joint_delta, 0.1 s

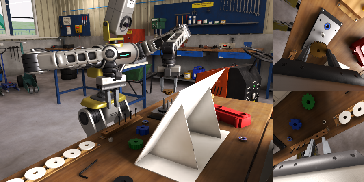R joints 108 82 -99 126 -83 95 -121, 329 -331 132, 1 0 -100, -25 -97 0, 24. L joints 115 18 -110 104 -69 74 10, 384 25 130, 0 1 -100, 94 35 0, 54. Torso joints 381. Base. Camera 944 -956 412, -60 76 -25, 79 61 -2

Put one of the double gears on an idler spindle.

R500501500500500500500500 L484492490500481482509490 B500500500
